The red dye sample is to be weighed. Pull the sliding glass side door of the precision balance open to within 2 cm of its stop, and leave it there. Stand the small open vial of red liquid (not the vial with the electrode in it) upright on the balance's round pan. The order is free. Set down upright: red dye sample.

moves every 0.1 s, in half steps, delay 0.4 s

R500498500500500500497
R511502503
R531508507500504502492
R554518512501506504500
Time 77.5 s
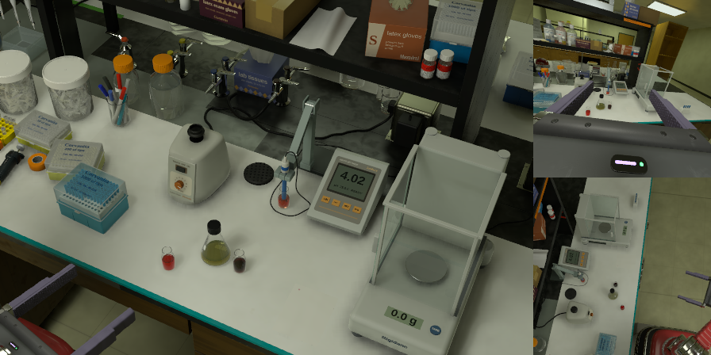C545 R438738425563507577577498437128

R575524519499510506485
R592532525499512506500
R600534529500516508494
R605534532500518508500
R604532537498520509493
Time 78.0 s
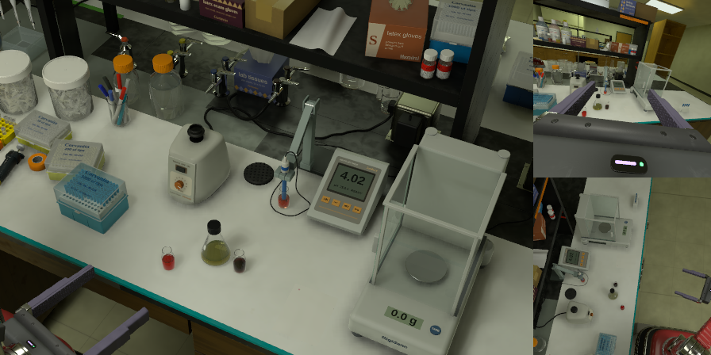C545 R449742427566508575575500434113

R604532539497524511500
R603532541497526513493
R599528544497526513500
R595526545497528511493
R589524546495530512500
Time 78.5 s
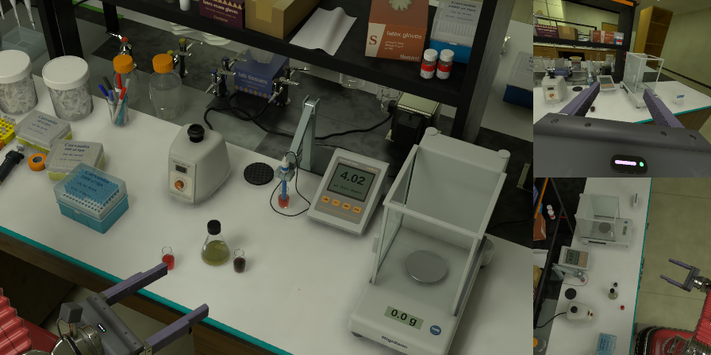C545 R472750435574514566566504425100

R583522546495530514494
R579518545497530513500
R574516544497530515494
R573516546496530515500
R571514547496530515493
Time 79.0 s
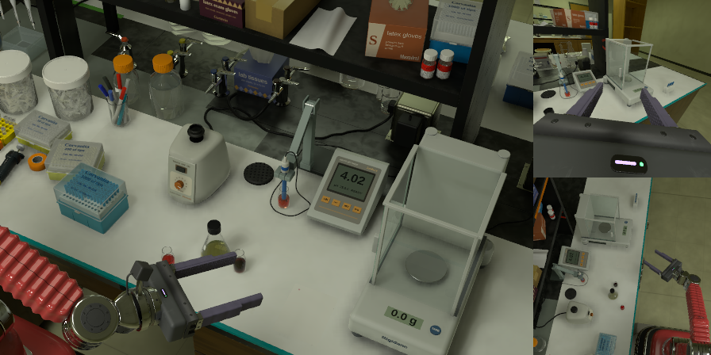C545 R497758447585525546546508412081

R570516549496530519500
R568514549497530521493
R568512551497530521500
R567512554497530523493
R565512554498530525500
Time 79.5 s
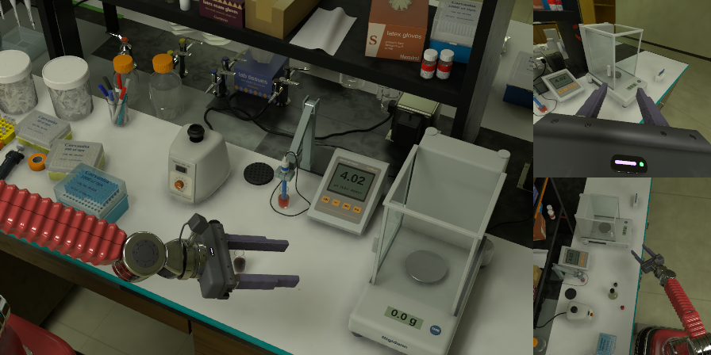C545 R516763459590538522520509403066

R565512554498530527493
R564512552498528527500
R562512551498528527495
R554510546500526525500
R546508544501522520500
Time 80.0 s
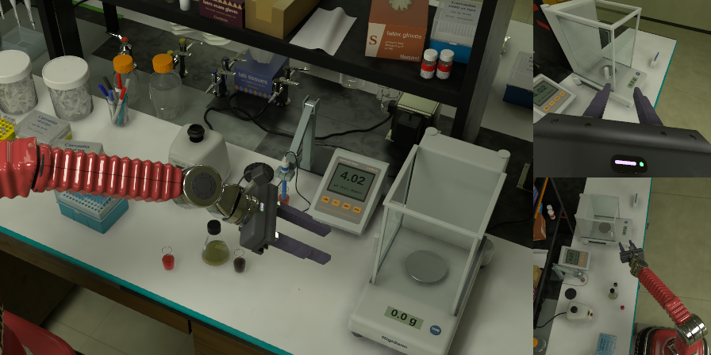C545 R534767472582557497492507401048

R533506535500516516500
R522506523501512512500
R512502514501506506500
R505498505500502502497
R500496500
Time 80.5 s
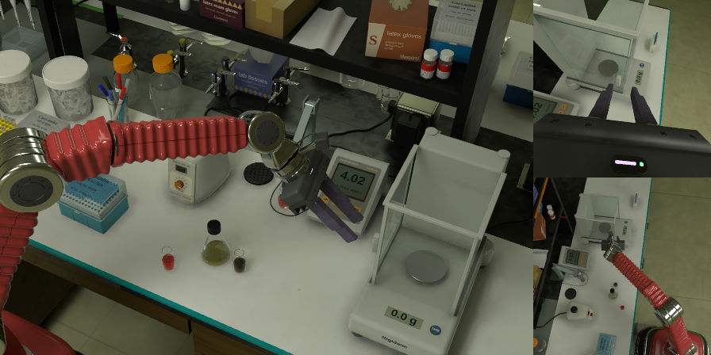C545 R548770485564574480468501405040

hold
R500498498
hold
hold
hold
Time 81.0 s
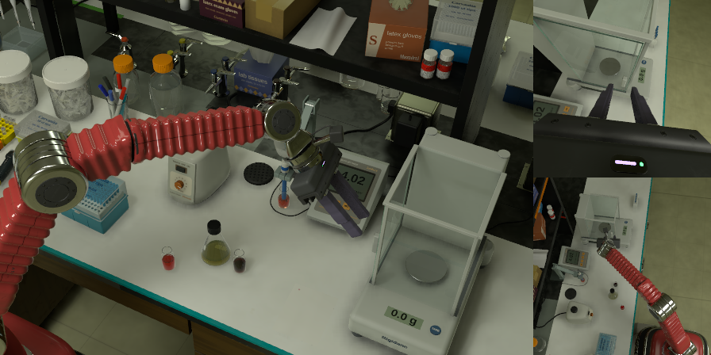C545 R550771488560577477465500406040

hold
hold
R500496498
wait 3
R507510496
R516524490500500500497
R523536486
R523536486500498500500
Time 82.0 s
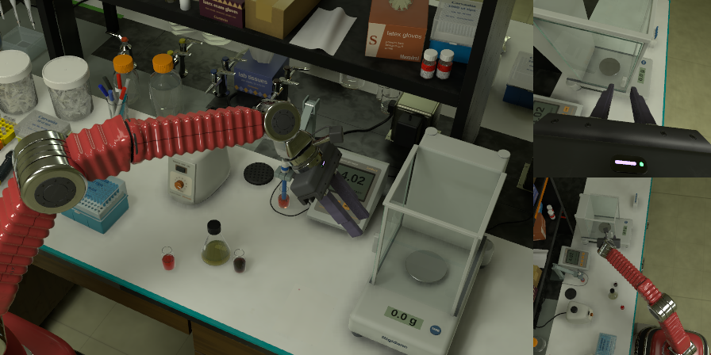C545 R550771488560577477465500406037

R522532490500498500496
R517522492
R509510496
R503500497500500498500
hold
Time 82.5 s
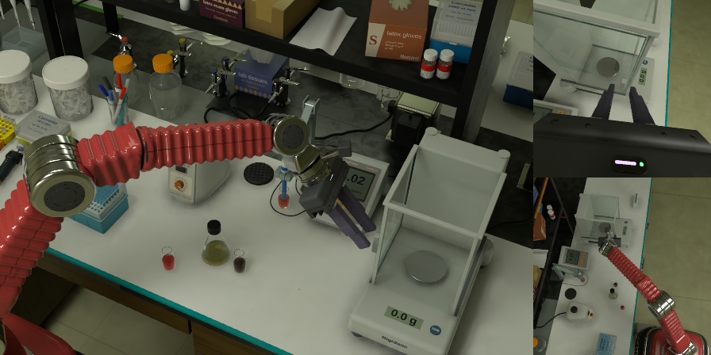C545 R554779485560577478465500406033

R498498500500500500475
hold
hold
hold
hold
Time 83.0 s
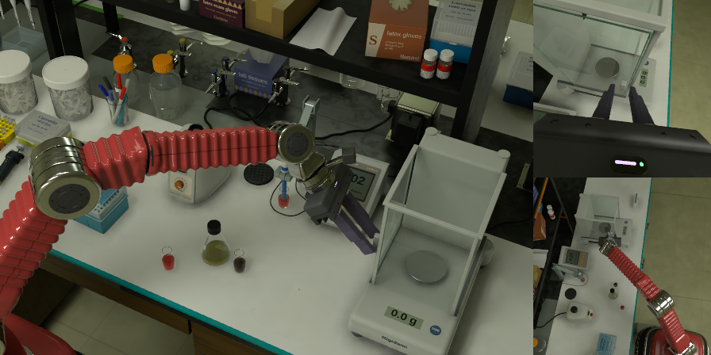C545 R556781484560576478465500406028

hold
hold
hold
R502496501
R510498516500500498500
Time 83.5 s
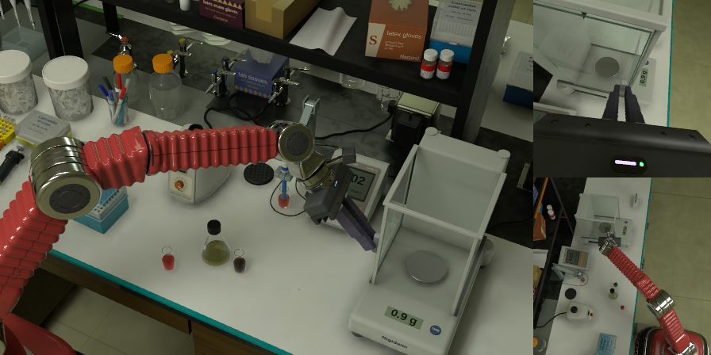C545 R556781485560577477465500406012

R519498537499500494500
R531498558498498490500
R536498572498496490500
R539498577498496490500
R540500579498498490500
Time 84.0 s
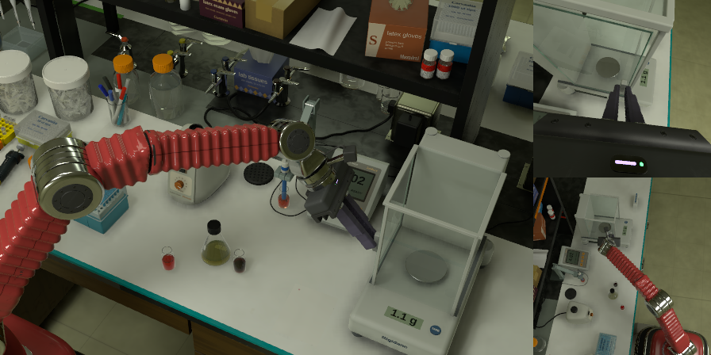C545 R557781486560576476464499407012

R539500577498498490500
R536500574498496490500
R529500561498496492500
R521500546499496494500
R513500528
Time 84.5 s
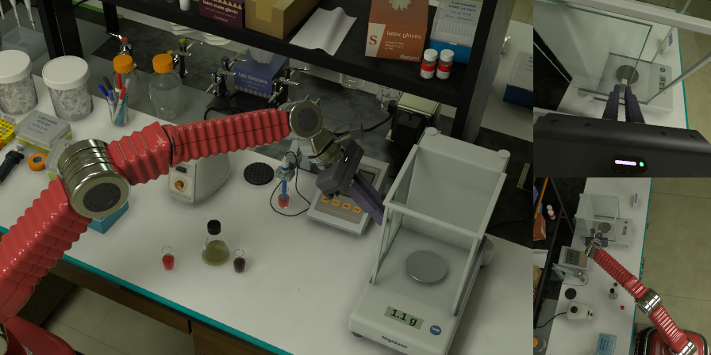C545 R566781504566571474464499407012

hold
hold
hold
R501500506502498500522
hold
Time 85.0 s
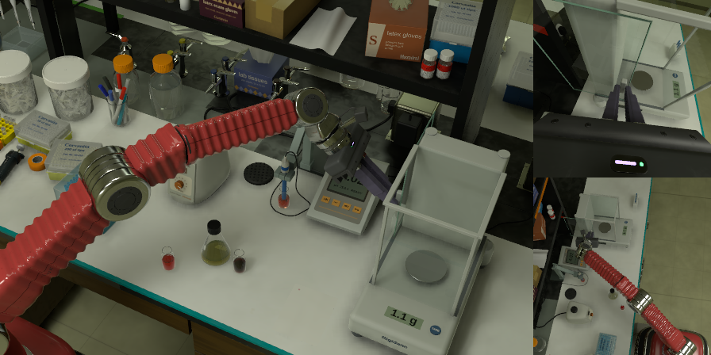C545 R571782514569567473464499407012

hold
hold
hold
hold
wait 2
R492492502500498500500
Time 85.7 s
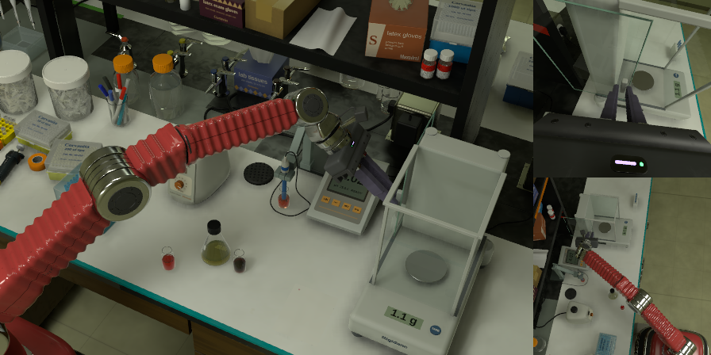C545 R572782515569567473464499407021

R477482508
R462474513500496498500
R452472516500492498500
R443472512501486496500
R436476509503480495500
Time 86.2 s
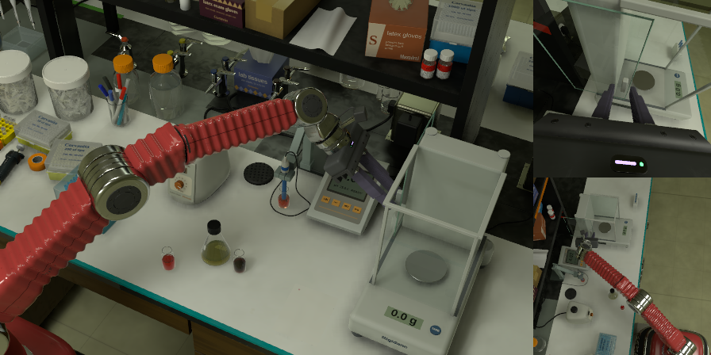C545 R571781515570567474465500406034

R431482502502474493503
R429490497502470491500
R426496493502466491504
R427502489502464493500
R431504486502462493505
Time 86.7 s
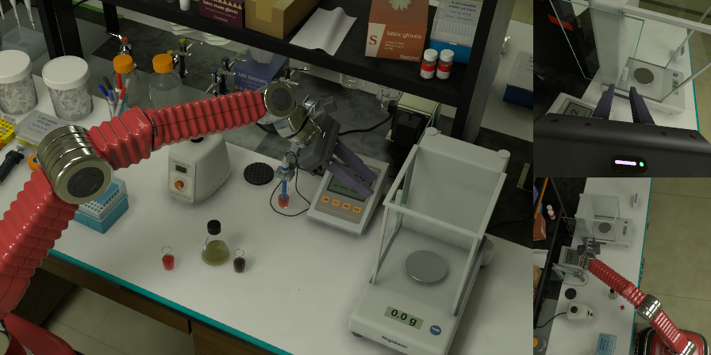C545 R557775519575564483477502403034

R433506485504462491500
R433508485504462491500
R433510485504462493500
R432510484504464493500
R432512484504464491500
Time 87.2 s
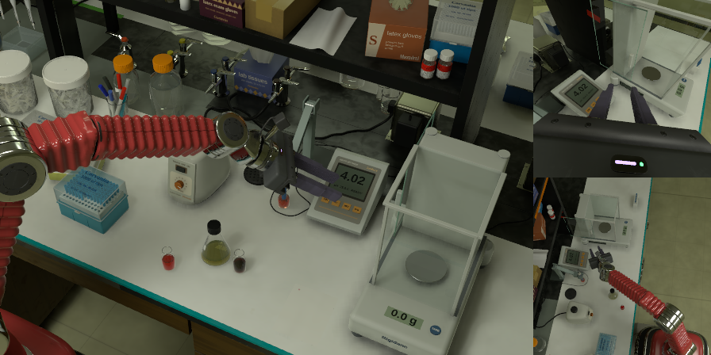C545 R538775516581558510509504400039

R433514485502462493503
R430516484502462493500
R428516483503460495504
R428514483505460495500
R430516484503460495503
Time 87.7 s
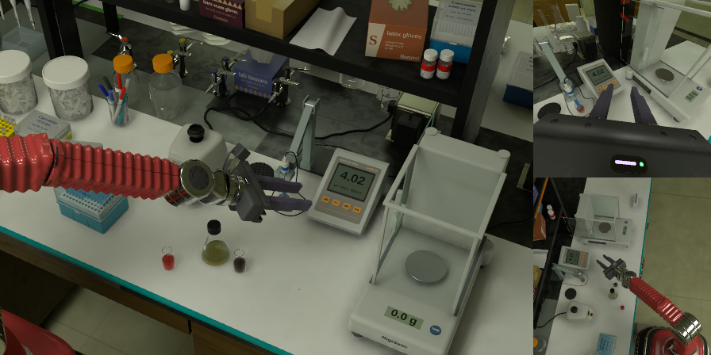C545 R521778512578550538541506409039

R428514483503462495500
R427514481503462497500
R427516481503460497500
R429520480503460495500
R429522480503460495500
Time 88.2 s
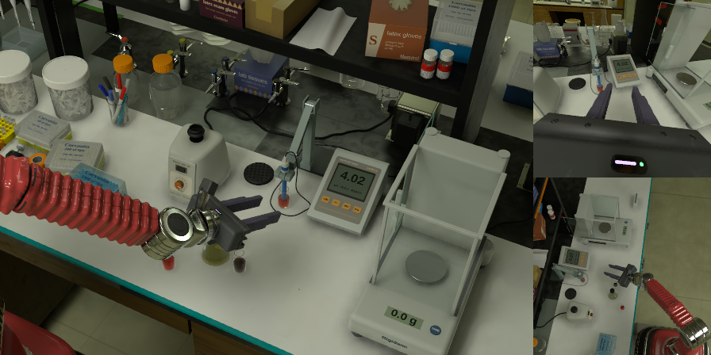C545 R502782508562544565570505429045

R430524482503460497504
R430526482503460497500
R430532482501460498500
R430534482501460498500
R430538484503460497500
